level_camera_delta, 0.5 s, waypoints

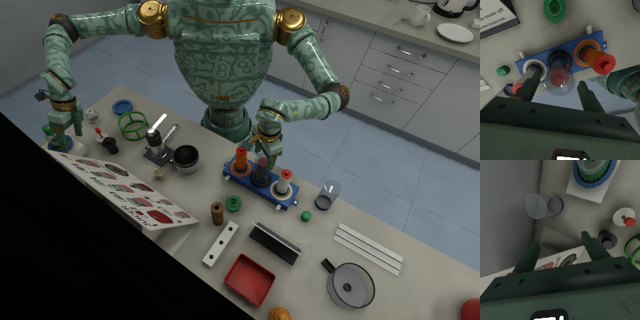R -552 720 568, -17 93 -32, 5 33 94, 80. L 99 730 510, -1 100 -1, -43 1 90, 72. Base. Camera 898, 2 82 57, 100 -3 0

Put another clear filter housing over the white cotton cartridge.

R500500500500500500500 L579452474499473501504 B500500500
